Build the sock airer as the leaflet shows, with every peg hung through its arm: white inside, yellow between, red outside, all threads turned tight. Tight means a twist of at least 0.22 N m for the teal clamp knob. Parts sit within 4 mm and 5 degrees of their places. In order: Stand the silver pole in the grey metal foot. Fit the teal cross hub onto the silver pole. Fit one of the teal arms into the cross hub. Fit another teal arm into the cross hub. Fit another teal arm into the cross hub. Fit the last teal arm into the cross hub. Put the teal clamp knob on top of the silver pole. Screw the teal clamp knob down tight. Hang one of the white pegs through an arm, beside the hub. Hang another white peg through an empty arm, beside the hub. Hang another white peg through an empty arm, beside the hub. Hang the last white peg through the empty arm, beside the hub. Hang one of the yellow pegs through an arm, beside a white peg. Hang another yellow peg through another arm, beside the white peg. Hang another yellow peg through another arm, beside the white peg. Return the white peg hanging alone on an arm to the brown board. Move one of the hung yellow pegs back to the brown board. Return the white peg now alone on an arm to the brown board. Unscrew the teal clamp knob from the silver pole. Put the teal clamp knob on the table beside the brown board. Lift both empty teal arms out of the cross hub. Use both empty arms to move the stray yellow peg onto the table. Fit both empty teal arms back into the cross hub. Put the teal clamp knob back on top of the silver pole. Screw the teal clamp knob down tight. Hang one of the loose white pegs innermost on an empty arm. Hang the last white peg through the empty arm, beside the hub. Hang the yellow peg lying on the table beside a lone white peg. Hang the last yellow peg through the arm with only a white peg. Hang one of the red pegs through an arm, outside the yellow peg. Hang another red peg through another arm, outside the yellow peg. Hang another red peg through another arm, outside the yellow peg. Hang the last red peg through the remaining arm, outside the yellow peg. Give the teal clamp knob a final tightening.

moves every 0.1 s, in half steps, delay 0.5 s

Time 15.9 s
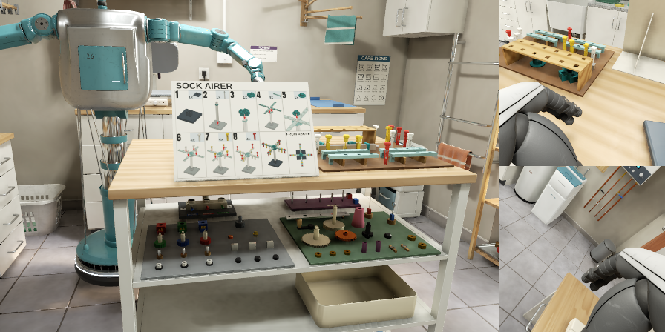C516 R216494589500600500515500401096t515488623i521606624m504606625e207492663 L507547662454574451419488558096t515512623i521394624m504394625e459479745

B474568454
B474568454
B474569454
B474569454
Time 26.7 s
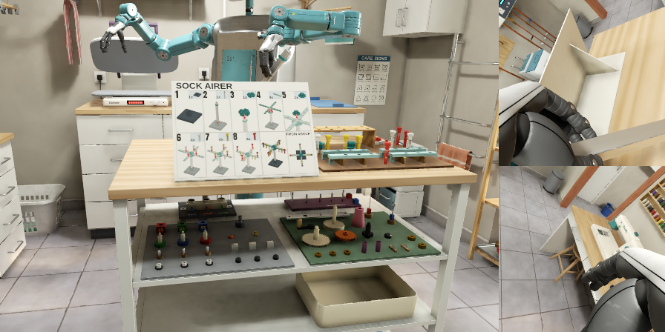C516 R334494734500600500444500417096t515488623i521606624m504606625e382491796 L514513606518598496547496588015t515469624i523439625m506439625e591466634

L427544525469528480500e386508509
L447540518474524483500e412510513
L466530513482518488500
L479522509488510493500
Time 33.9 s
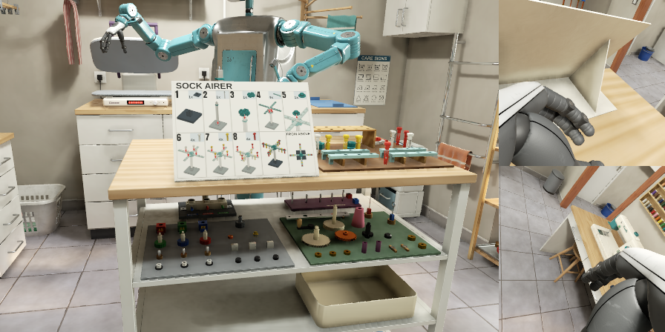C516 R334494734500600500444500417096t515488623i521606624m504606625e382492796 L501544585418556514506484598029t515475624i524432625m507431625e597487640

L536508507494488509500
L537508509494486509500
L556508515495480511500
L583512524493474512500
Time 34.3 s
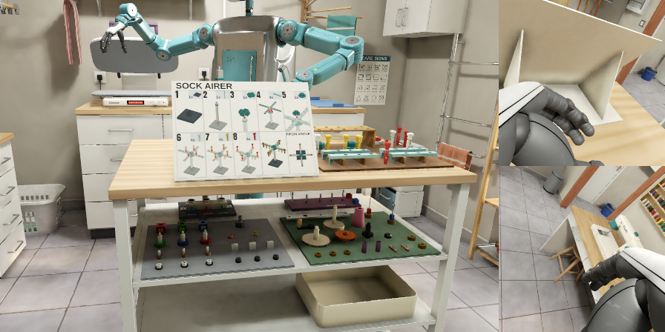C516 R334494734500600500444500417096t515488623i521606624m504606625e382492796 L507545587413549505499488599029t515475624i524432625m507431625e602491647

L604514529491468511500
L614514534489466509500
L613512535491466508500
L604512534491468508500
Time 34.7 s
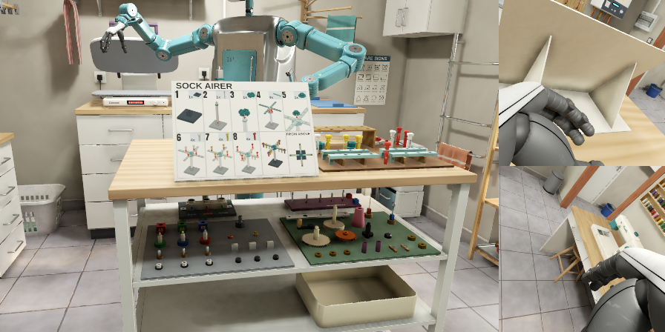C516 R334494734500600500444500417096t515488623i521606624m504606625e382492796 L514546588410543495491491599029t515475624i524432625m507431625e607499658

L589510529493472507500
L573508523493476504500
L554506517495482503500
L536506510497488502500
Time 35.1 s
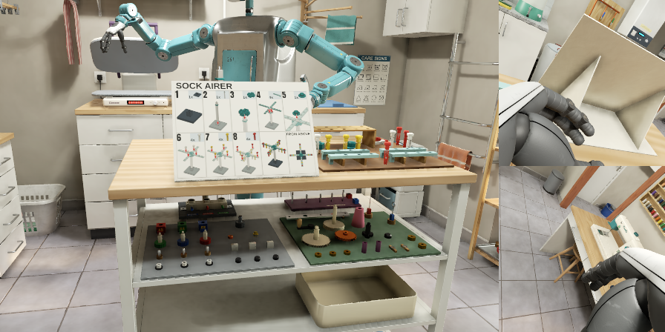C516 R334494734500600500444500417096t515488623i521606624m504606625e382492796 L535548593410535474470495595029t515475624i524432625m507431625e611511684

L519504507497494502500
L507500503
L503500501
hold
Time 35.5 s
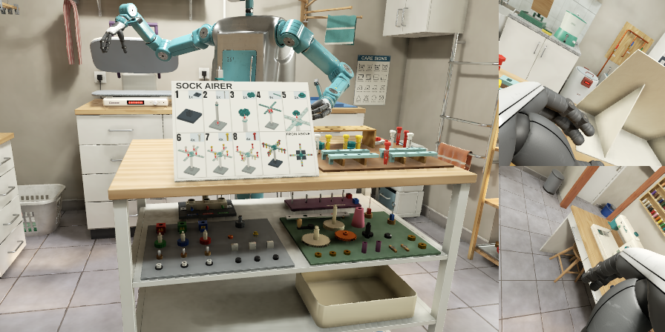C516 R334494734500600500444500417096t515488623i521606624m504606625e382492796 L555550599417530454451499587029t515475624i524432625m507431625e606518707

hold
hold
B503497507
B507491519
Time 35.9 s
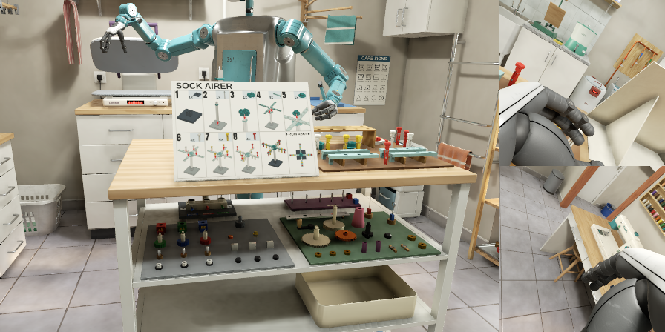C516 R334494734500600500444500417096t515488623i521606624m504606625e382492796 L560551600419527448446500584029t515475624i524432625m507431625e603520712

B513484534
B518479547
B523475557
B526471565
B528469571
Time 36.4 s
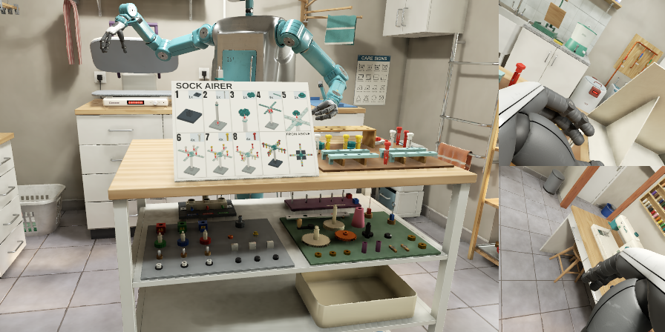C516 R334494733500600500444500417096t515488623i521606624m504606625e381492795 L561551600419527448446500584029t515475624i524432625m507431625e603520713

B529469573
B528470571
B526471566
B523474558
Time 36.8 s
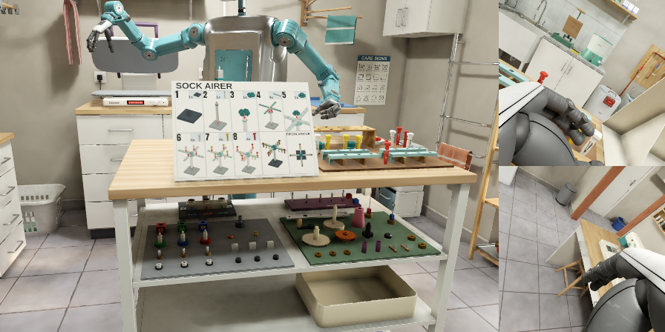C516 R324494709500600500456500410096t515488623i521606624m504606625e363492776 L567551608427527438435500576029t515475624i524432625m507431625e594520725

B519479548
B514484536
B508490523
hold
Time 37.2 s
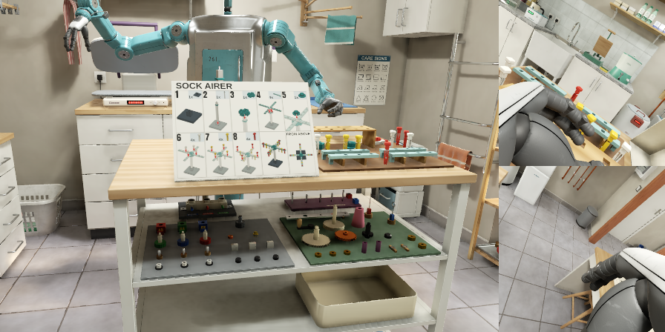C516 R316495667500600500477500403096t515488623i521606624m504606625e340491742 L575551621442527423420500560029t515475624i524432625m507431625e576520742

hold
hold
hold
hold
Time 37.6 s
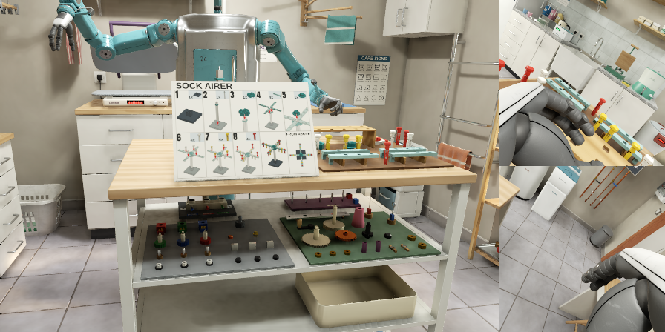C516 R316495637500600500492500400096t515488623i521606624m504606625e328491715 L579551631454528415412500547029t515475624i524432625m507431625e562520751

hold
hold
L500500500
hold
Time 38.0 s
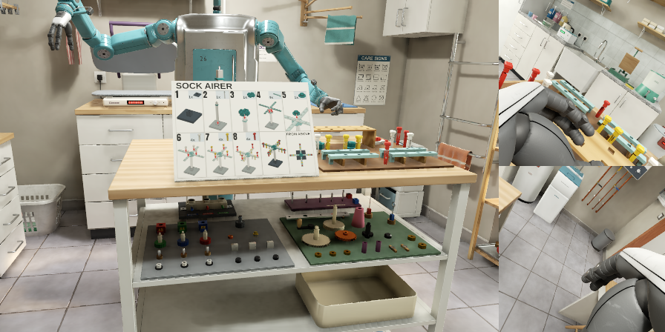C516 R317494635500600500493500400096t515488623i521606624m504606625e327492712 L580551633456527415411500546029t515475624i524432625m507431625e561520752

hold
hold
Lt500502501i499497501m500501499
Lt500510502i498487502m499511492
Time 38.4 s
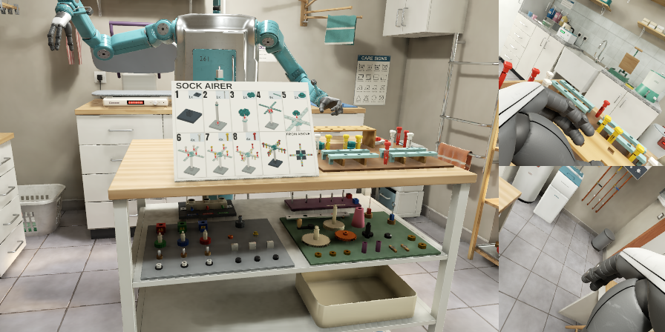C516 R317494635500600500493500400096t515488623i521606624m504606625e327492712 L580551633456527415411500546029t515475624i524432625m507431625e561520752

Lt500523502i495475502m498519477
Lt501530499i496470498m499523460
Lt501527497i495476496m501514460
Lt500517497i495487496
hold
Lt500503499m500500496
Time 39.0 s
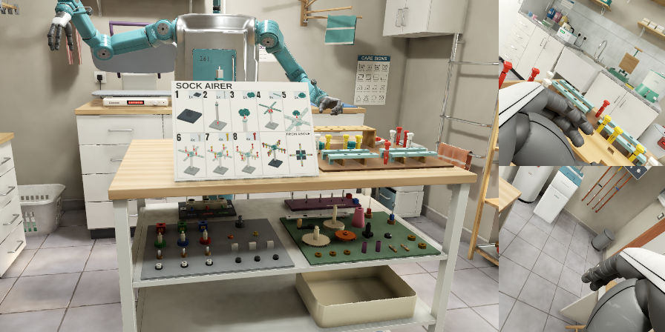C516 R317494635500600500493500400096t515488623i521606624m504606625e327492712 L580551633456527415411500546035t515480626i523424627m506438621e561520752

Lt501500500i499501500
L500510500t500494501i499504501
L500526500t500493501i500504501
L499548503t500496501i500505501
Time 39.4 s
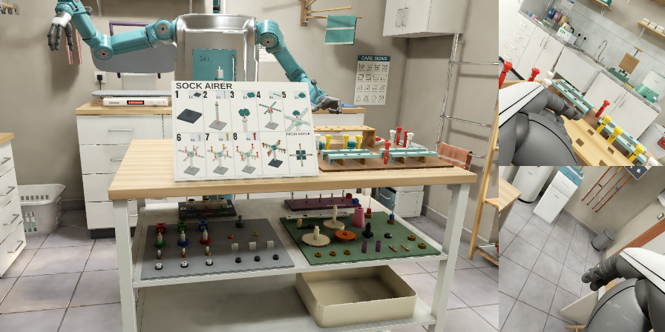C516 R317494635500600500493500400096t515488623i521606624m504606625e327492712 L580551633456527415411500546070t515511624i517396624m506456577e561520752

L499566503t500494501i500509502m500501499
L499572503t500499500i500503500
L499566503
L499552503
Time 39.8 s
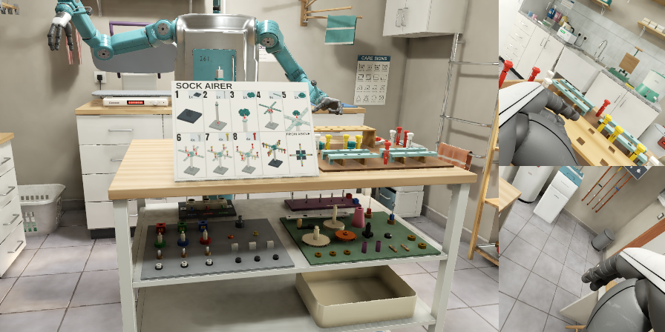C516 R317494635500600500493500400096t515488623i521606624m504606625e327492712 L580552633456527415411500546067t515509624i515397624m506456575e560520752

L498534501
L498518501m500500501
hold
hold
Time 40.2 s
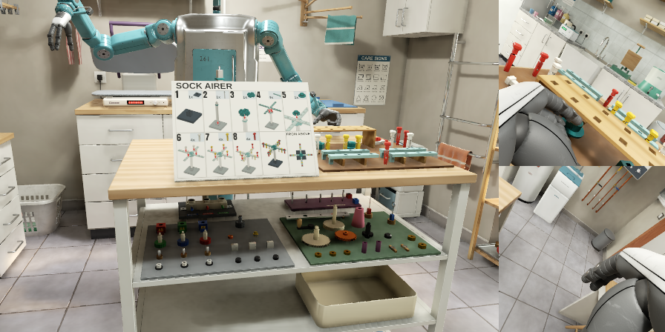C516 R317494635500600500493500400096t515488623i521606624m504606625e327492712 L580565633456527415411500546058t515503625i515404626m506457574e554528748

L499502498
L494504487
L488506475
L482506462
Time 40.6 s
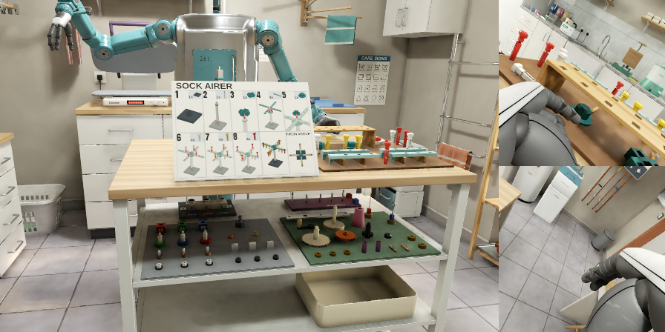C516 R317494635500600500493500400096t515488623i521606624m504606625e327492712 L579572634456527415411500546060t515504624i515402625m506457574e550532745

L477510455
L475510452
L475510452
L477510455
L478510460
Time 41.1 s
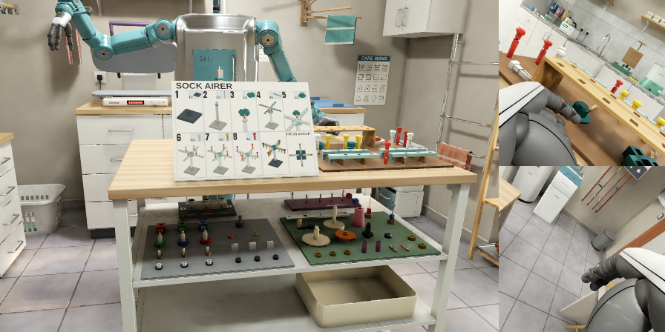C516 R317494635500600500493500400096t515488623i521606624m504606625e327492712 L578573631456527415411500546060t515504624i515402625m506457575e550533743

L481508465
L482508466
L482506466
L482508466
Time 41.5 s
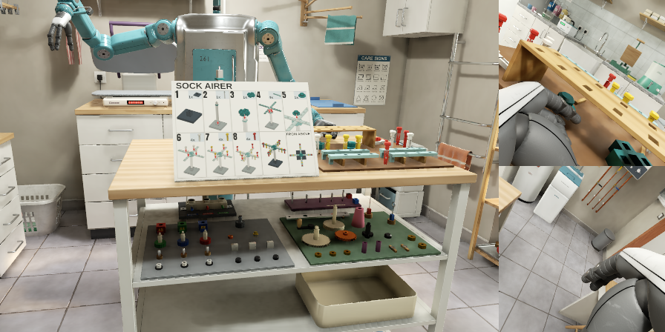C516 R317494635500600500493500400096t515488623i521606624m504606625e327492712 L573575621456527415411500546060t515504624i515402625m506457575e549537736

L483508468
L484508470
L487506473
L489504481
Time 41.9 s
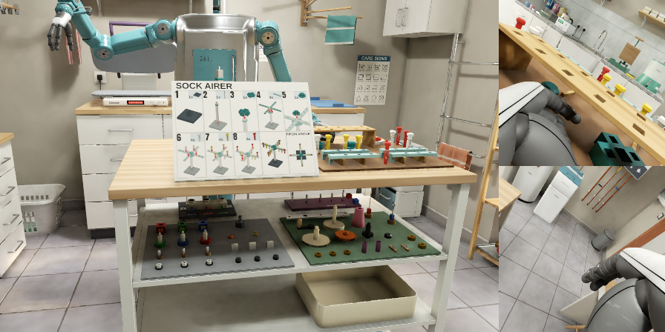C516 R317494635500600500493500400096t515488623i521606624m504606625e327492712 L569576613456527415411500546060t515504624i515402625m506457575e547540729

L495502489
hold
hold
Lt500497500i500505500
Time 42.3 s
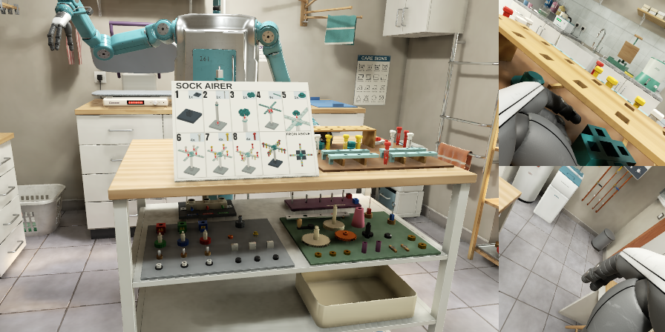C516 R317494635500600500493500400096t515488623i521606624m504606625e327492712 L565578607456527415411500546060t515504624i515402625m506457575e545543723

Lt500495500i500507500
Lt500495500i500507500
Lt500495500i500507500
Lt500495500i500507500
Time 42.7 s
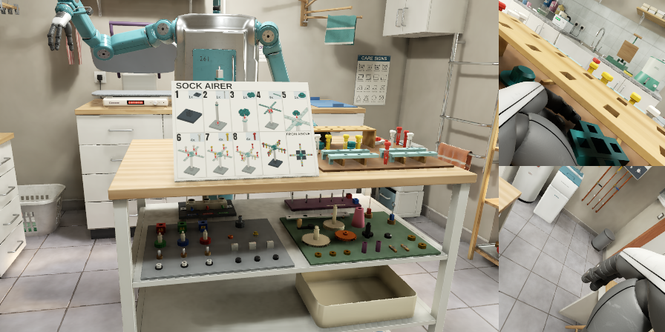C516 R317494635500600500493500400096t515488623i521606624m504606625e327492712 L564579604456527415411500546060t515504624i515402625m506457575e544543721

Lt500495500i500502500
Lt500497500i500504500m500500499
Lt500491501i501510501m500500498
Lt500485500i501517500m500500497
Lt500483500i501518500m500500497
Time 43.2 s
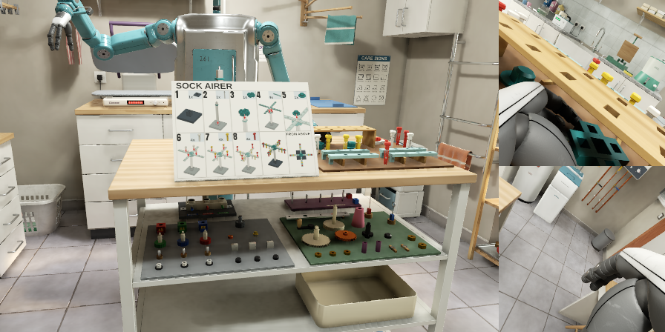C516 R317494635500600500493500400096t515488623i521606624m504606625e327492712 L564579604456527415411500546050t515499624i515410625m506457575e544543721

Lm501500497
Lt501483500i501517499m501500497
Lm500500497
Lm500500497
hold
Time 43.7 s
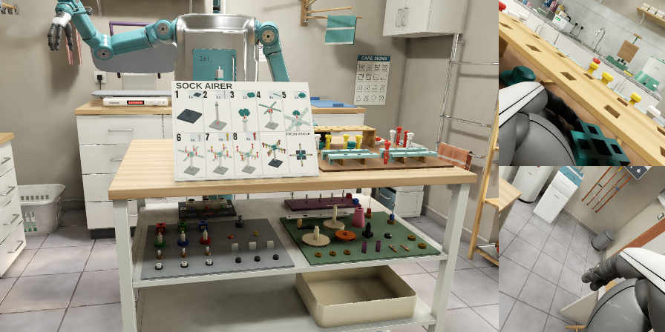C516 R317494635500600500493500400096t515488623i521606624m504606625e327492712 L564579604456527415411500546047t515497624i515413625m506457572e544543721

Lm500500497
hold
Lm500500497
hold
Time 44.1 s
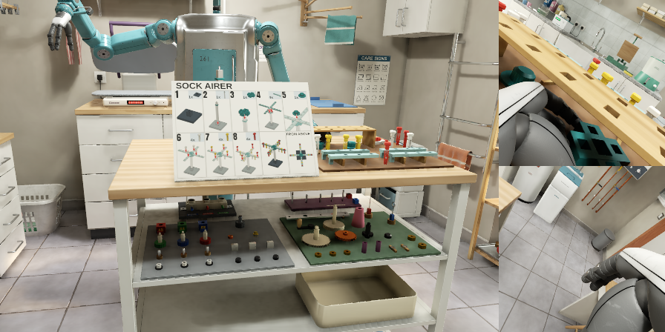C516 R317494635500600500493500400096t515488623i521606624m504606625e327492712 L564579604456527415411500546047t515497624i515413625m506457569e544543721

Le507498503
Lm500499499
Le511496502
hold
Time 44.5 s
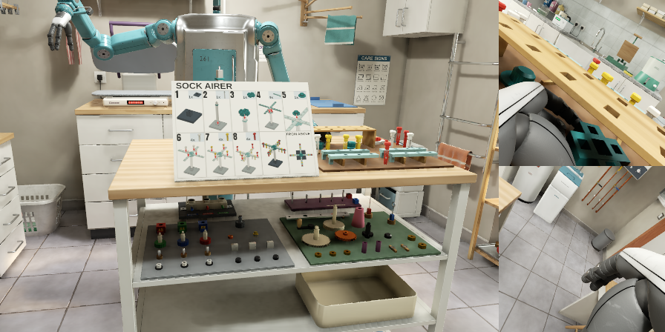C516 R317494635500600500493500400096t515488623i521606624m504606625e327492712 L564579604456527415411500546047t515497624i515413625m506457565e544543721

Le508496502
hold
Le510494501
hold
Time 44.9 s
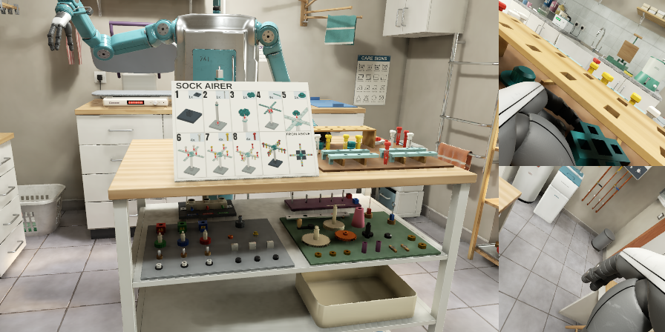C516 R317494635500600500493500400096t515488623i521606624m504606625e327492712 L564579604456527415411500546047t515497625i515413625m506456564e545543721

Le511494502
Le514496503
Le516494502
Le516492502
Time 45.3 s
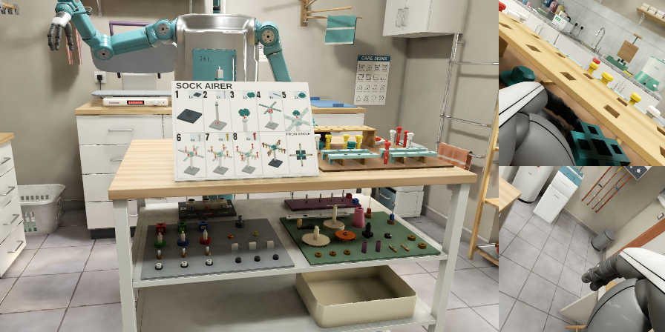C516 R317494635500600500493500400096t515488623i521606624m504606625e327492712 L564579604456527415411500546047t515497625i515413625m506456563e547542721

Le520490501
L501500504e526488502
L508496516e526484514
L517492532e526480528
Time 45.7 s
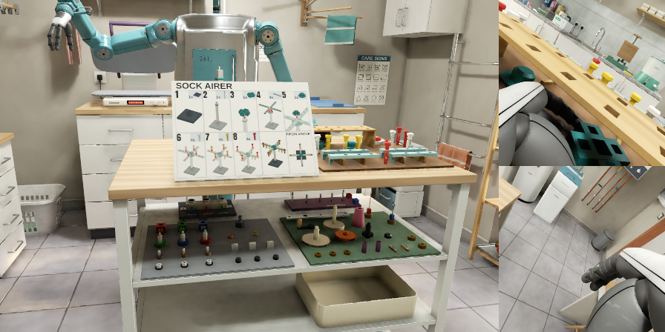C516 R317494635500600500493500400096t515488623i521606624m504606625e327492712 L564579604456527415411500546047t515497625i515413625m506456563e549541721

L526488550e531472542
L532486563e536462550
L534484569e543452553
L534484569500500500500e545446549
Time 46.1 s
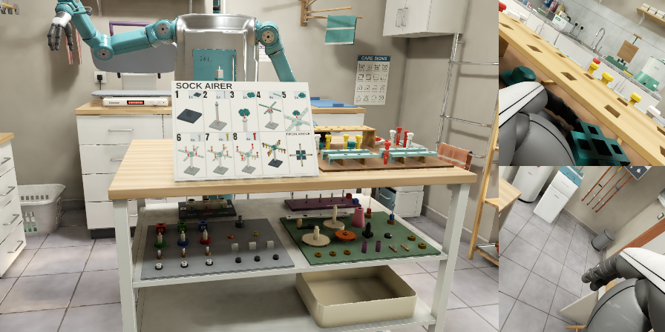C516 R317494635500600500493500400096t515488623i521606624m504606625e327492712 L564579604456527415411500546047t515497625i515414625m506456563e553540721

L536484568e544444545
L535480566e539442541
L530468559e532444541
L525448548500500500500e523444545
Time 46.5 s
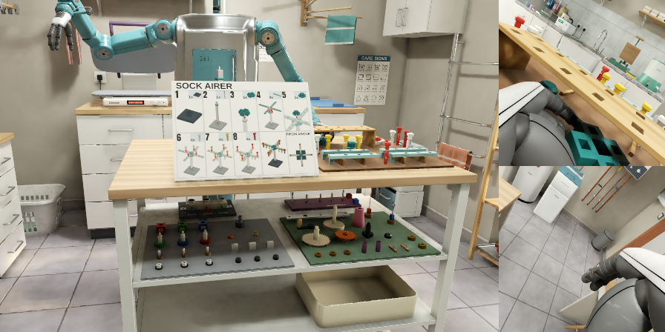C516 R317494635500600500493500400096t515488623i521606624m504606625e327492712 L570576616456528415411500546047t515497625i515414625m506456563e559534729

L518424527509502499500e501456552
L508402504517510496500e467486556
L485388488524528493500e463508534
L463388481528542491500e503492505
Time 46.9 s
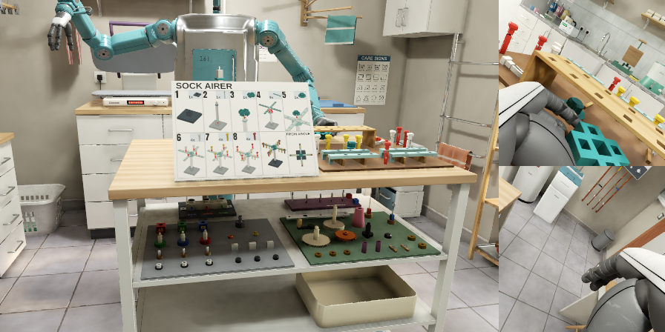C516 R317494635500600500493500400096t515488623i521606624m504606625e327492712 L577572630456528415411500546047t515497625i515414625m506456563e568522739

L436400476519554492500e540474481
L417420476509560496500e543484464
L402430476501564502500e537498451
L393436477496566505500
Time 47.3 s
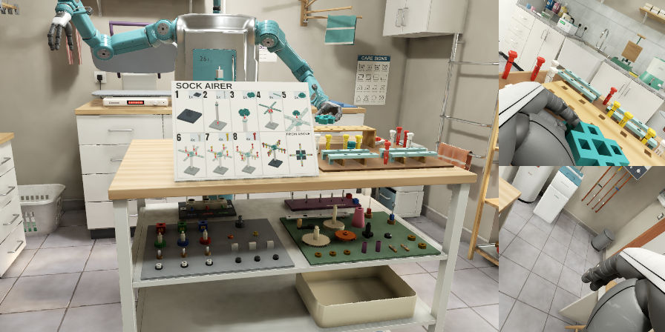C516 R317494635500600500493500400096t515488623i521606624m504606625e327492712 L580555634452536420414497550047t515497625i515414625m506456563e568515750

L393440477493566507500
L393444477494564509500
L392444476495564511500
L391446474497564509500
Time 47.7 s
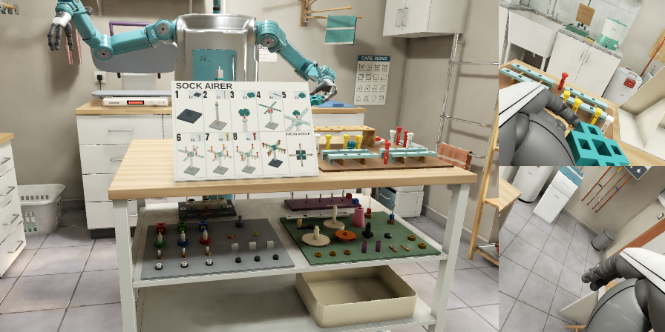C516 R317494635500600500493500400096t515488623i521606624m504606625e327492712 L565536631428547449439493579047t515497625i515414625m506456563e572512748

L400448476498558508500
L408452477499552510500
L416458479501548509500
L425462481500544507500
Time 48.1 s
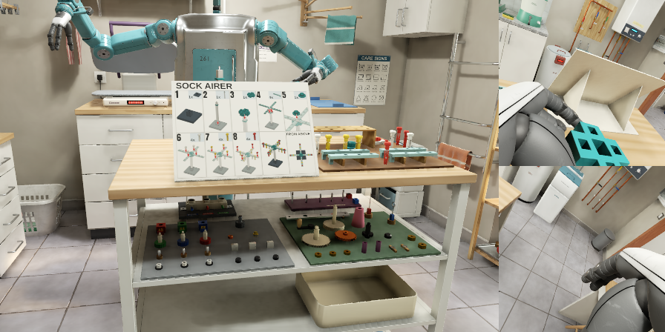C516 R317494635500600500493500400096t515488623i521606624m504606625e327492712 L541523628410542486482495598047t515497625i515414625m506456563e580512733

L427464481502540506500
L417464481503542508500e445538385
L400458480503548508500e418544367
L384460481502554506500
